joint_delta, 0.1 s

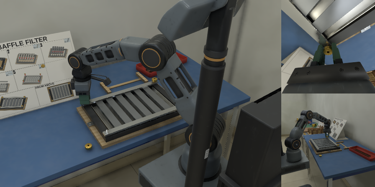R joints -25 31 83 0 66 149, 524 221 49, 0 0 -100, -84 55 0, 23. Torso joints 394. Base. Camera -436 638 766, 67 -49 -56, -59 -81 1

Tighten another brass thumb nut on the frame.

R500500500500500509510 B500500500
